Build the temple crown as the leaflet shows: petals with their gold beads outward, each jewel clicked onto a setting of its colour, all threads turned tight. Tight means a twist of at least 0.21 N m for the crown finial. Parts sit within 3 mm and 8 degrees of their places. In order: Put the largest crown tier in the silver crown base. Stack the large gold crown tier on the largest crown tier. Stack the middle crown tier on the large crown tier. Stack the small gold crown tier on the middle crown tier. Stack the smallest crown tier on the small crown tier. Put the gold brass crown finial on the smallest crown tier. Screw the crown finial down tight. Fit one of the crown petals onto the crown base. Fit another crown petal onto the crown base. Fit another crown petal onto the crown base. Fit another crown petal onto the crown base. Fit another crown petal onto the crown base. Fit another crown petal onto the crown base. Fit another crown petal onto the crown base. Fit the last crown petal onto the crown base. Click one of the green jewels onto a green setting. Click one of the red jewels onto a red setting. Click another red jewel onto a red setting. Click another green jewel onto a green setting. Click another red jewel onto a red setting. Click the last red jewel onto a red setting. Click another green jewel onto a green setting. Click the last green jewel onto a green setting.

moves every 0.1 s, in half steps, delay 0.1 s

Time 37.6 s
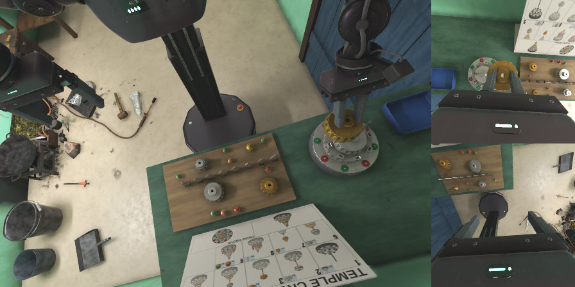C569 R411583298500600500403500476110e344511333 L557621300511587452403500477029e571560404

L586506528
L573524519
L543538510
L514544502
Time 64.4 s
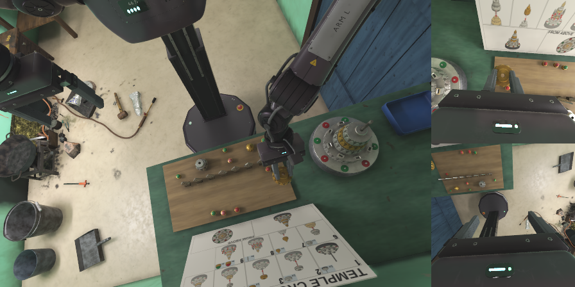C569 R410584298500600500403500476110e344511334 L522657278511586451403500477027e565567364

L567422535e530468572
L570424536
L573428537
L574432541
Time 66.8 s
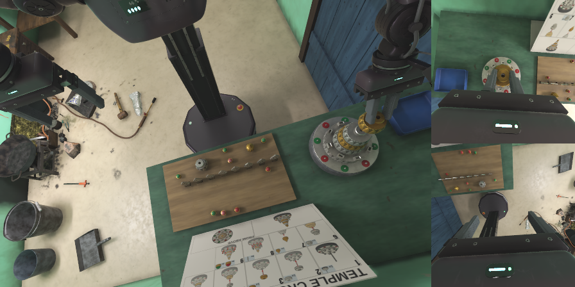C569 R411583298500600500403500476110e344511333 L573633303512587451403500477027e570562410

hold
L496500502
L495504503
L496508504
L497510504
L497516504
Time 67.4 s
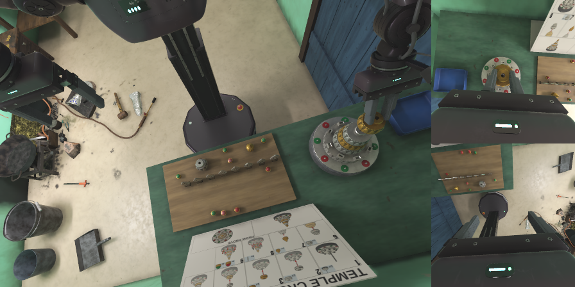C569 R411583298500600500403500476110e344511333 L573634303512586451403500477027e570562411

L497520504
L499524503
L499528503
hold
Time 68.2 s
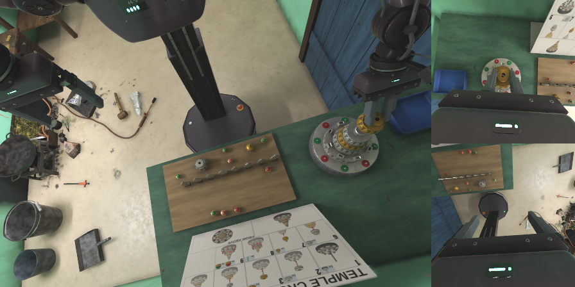C569 R410584298500600500403500476110e344511333 L573636303512586451403500476027e570563410

L496482502
L496472502
L496478502
L496486502
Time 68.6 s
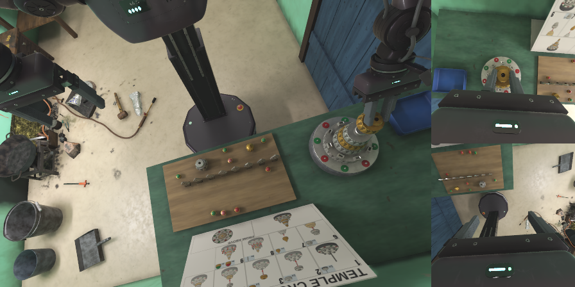C569 R411583298500600500403500476110e344511333 L573634303512587451403500477027e570562410

hold
hold
hold
hold
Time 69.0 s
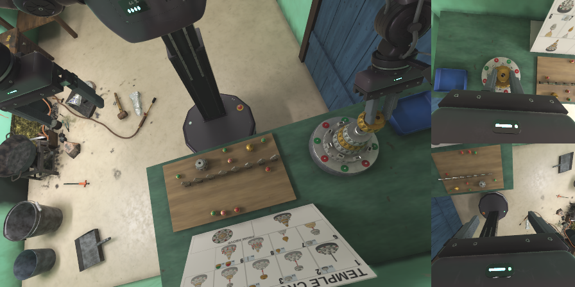C569 R411583298500600500403500476110e344511333 L573633303512587451403500477027e570562410

hold
hold
L497498504
hold
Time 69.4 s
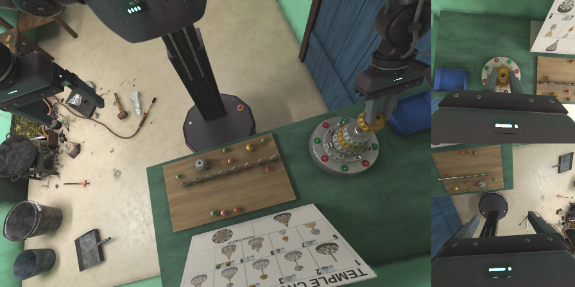C569 R411583298500600500403500476110e344511333 L573633303512587451403500477027e570562410

hold
hold
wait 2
L497496504497500499500
L496496504495500498500
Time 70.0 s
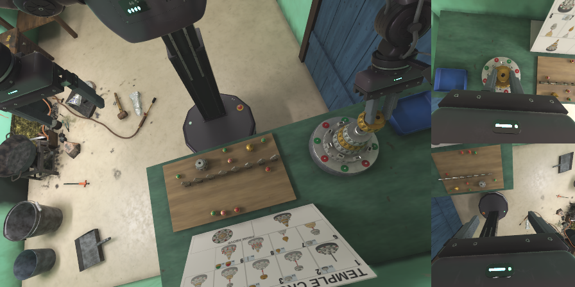C569 R411583298500600500403500476110e344511333 L573633303512587451403500477027e570562411

L496498504493500499500
L498498505495500498500
hold
hold
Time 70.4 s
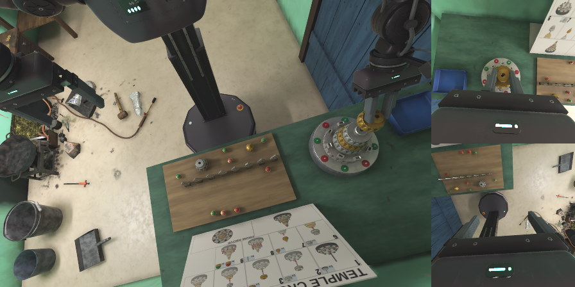C569 R411583298500600500403500476110e344511333 L573633304513584448403500476027e569562414

hold
hold
hold
L498498501
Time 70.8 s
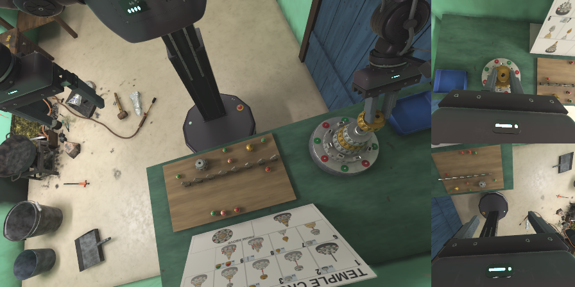C569 R411583298500600500403500476110e344511333 L573633303513584448403500477027e569562413

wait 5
L496496502
hold
hold
hold
L498498501496500500500
L498498501493500499500
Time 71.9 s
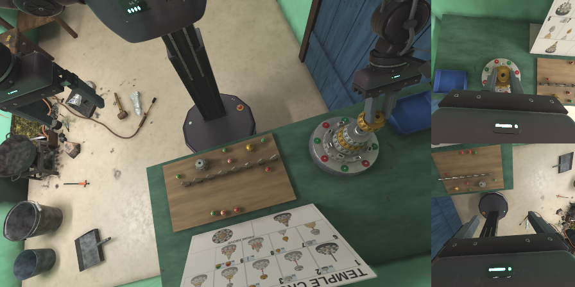C569 R411583298500600500403500476110e344511333 L573633303513584448403500477027e569562414

L496498502495500498500
L496498502495500498500
hold
hold
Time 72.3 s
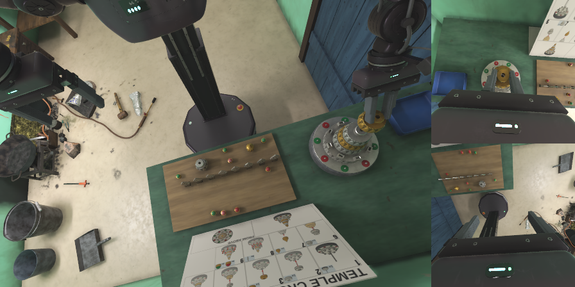C569 R411583298500600500403500476110e344511333 L573633303513582444403500476027e568562416

hold
hold
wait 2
L496496502497500499500
L496496502495500498500
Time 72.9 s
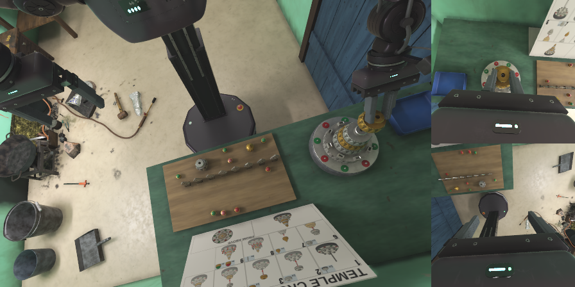C569 R411583298500600500403500476110e344511333 L573633303513581443403500476027e568562416

L497498504494500496500
L496498502495500498500
hold
hold
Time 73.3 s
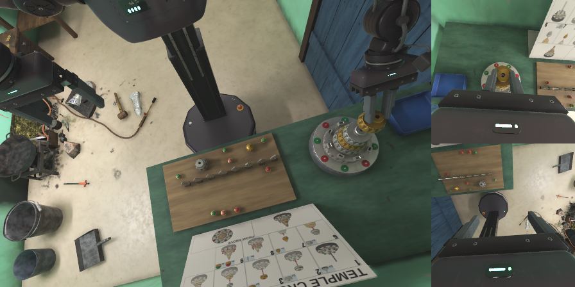C569 R411583298500600500403500476110e344511333 L573633303514579441403500476027e568562418

L498498501
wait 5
L496500502
L496502502
L497506504
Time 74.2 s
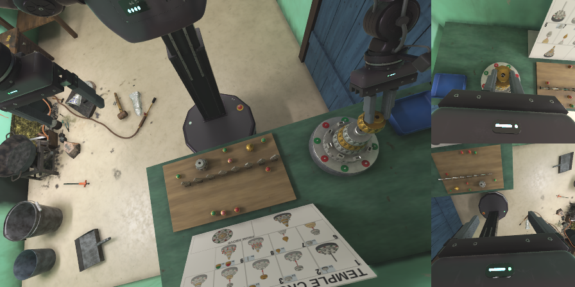C569 R411583298500600500403500476110e344511333 L573634303514579441403500476027e568562418

L499510503
L498512501
L496510502
L496508502
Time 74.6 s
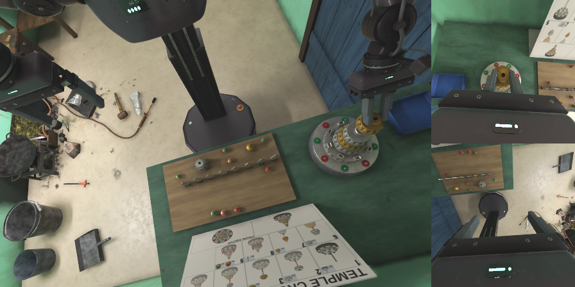C569 R411583298500600500403500476110e344511333 L573637303514579441403500476027e568562417

L496506502
hold
hold
hold
L498514501
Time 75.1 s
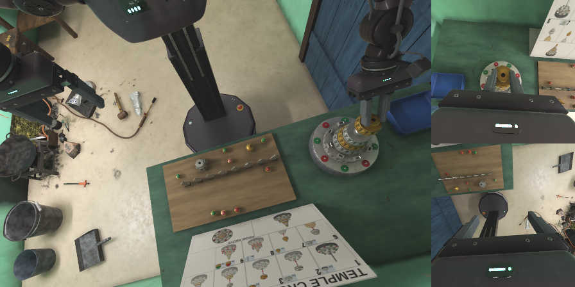C569 R411583298500600500403500476110e344511333 L573638303514579441403500476027e568562417

L498530501
L496538502
L497538504
L497528504
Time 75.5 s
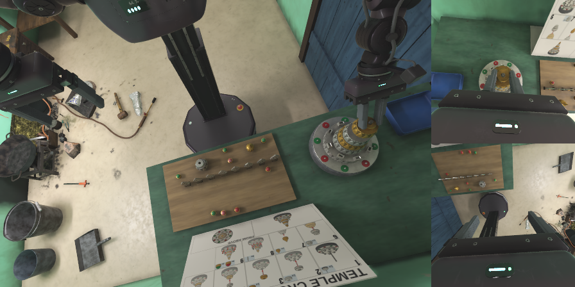C569 R411583298500600500403500476110e344511333 L573645303514579441403500476027e569563415

L496516502500500500518
L498506501
hold
L497500504
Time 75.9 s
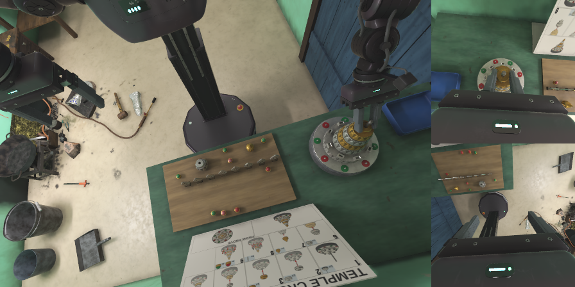C569 R411583298500600500403500476110e344511333 L573648303514579441403500476027e569563414

hold
L498498501
L497494504
L494480514e492502520
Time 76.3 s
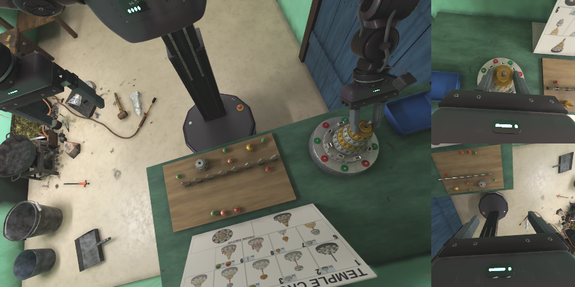C569 R411583298500600500403500476110e344511333 L573648303514579441403500476045e569563414

L491464527e489506537
L488450538
L481448541
L459460530
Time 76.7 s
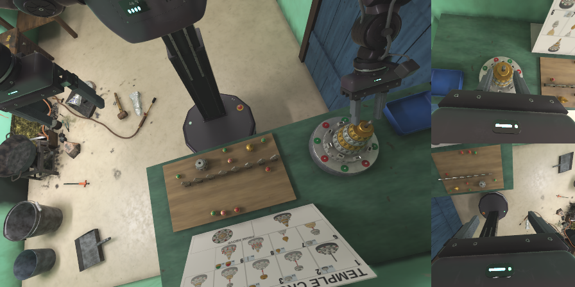C569 R411583298500600500403500476110e344511333 L571640309514579441403500476045e565564425

L435478517
L412496504503500501500
L398506493
L392514490503502501500
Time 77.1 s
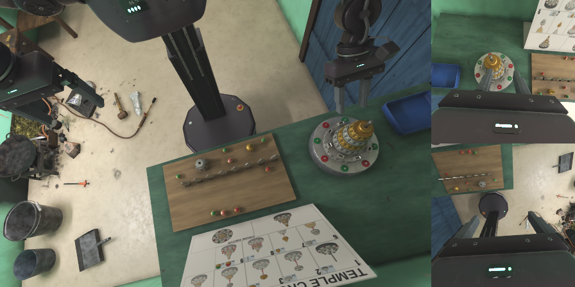C569 R411583298500600500403500476110e344511333 L556637312514580441403500476045e566563422

L392520490
L395522488503500501500
L394524486504500500500
L395526484e512500360
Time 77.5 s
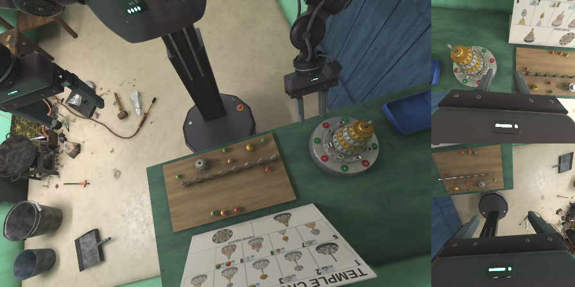C569 R411583298500600500403500476110e344511333 L533641309513581443403500477045e571564402

L397528483503500501500e495500348
L399528482504500500500e474510338
L395530484505500502500e456520338
L395530484e437524348
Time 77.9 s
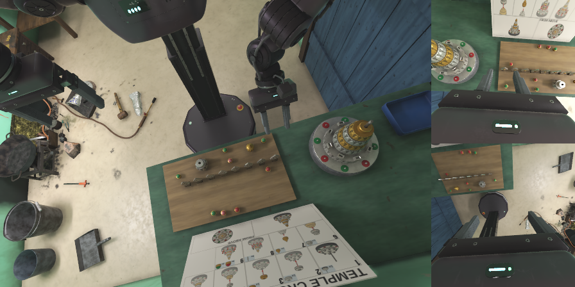C569 R411583298500600500403500476110e344511333 L510648305513583445403500477045e566566368

L398532484503500501500e422530363
L397532483504500500500e409536378
L397534483505500502500e398524392
L398538484e388502402
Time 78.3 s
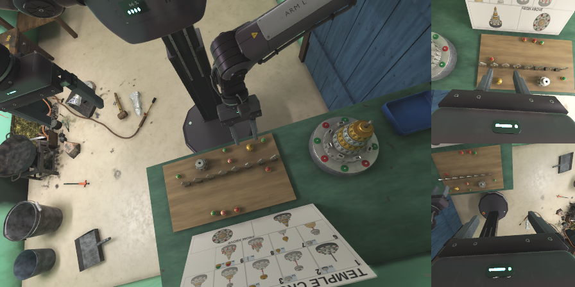C569 R410583298500600500403500476110e344511333 L488655300512584448403500477045e547572341

L402538483503500501500e386496416
L402538483e393516440
L404544483503500501500
L410548485
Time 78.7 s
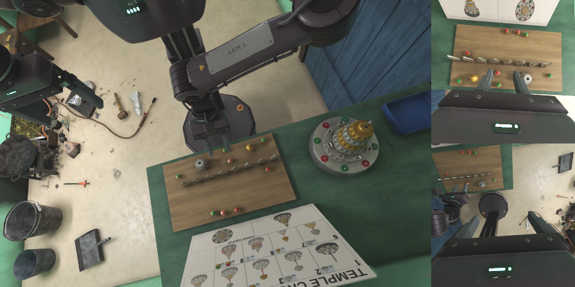C569 R410584298500600500403500476110e344511333 L467665296512586450403500477045e523576326

L417552486503500501500
L439552490
L464548496
L487534500
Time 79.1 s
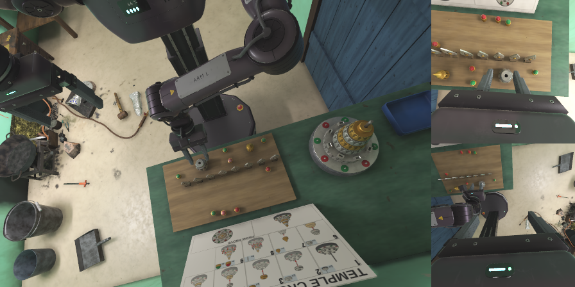C569 R410584298500600500403500476110e344511333 L450676293512586451403501476045e509584324

L498520501e503516505
L504508503
hold
hold
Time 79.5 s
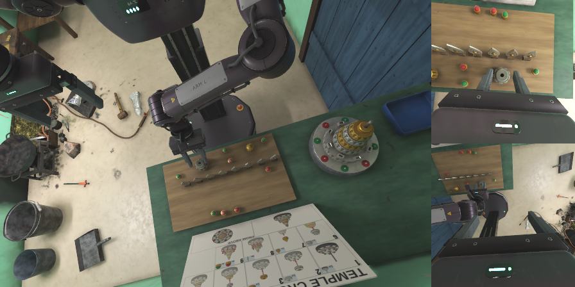C569 R410583298500600500403500476110e344511333 L450680292512586451403500477045e509586325

hold
hold
hold
L504500503
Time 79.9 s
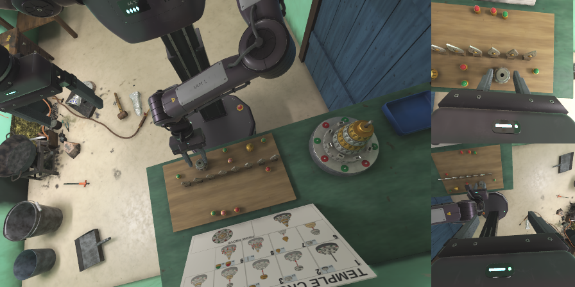C569 R410584298500600500403500476110e344511333 L449680292512586451403500477045e509586325

L504500504
hold
hold
L501498502
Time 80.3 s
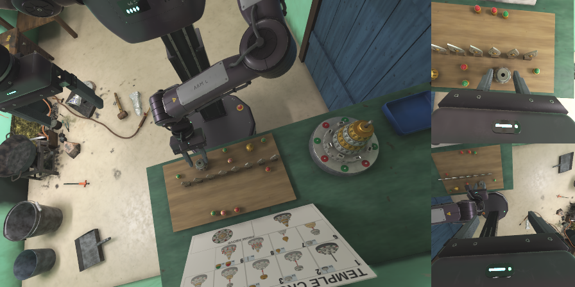C569 R410584298500600500403500476110e344511333 L450681293512586451403500477045e509586325

hold
L503506501
L504516503
L504518503
L502512504
L501506502
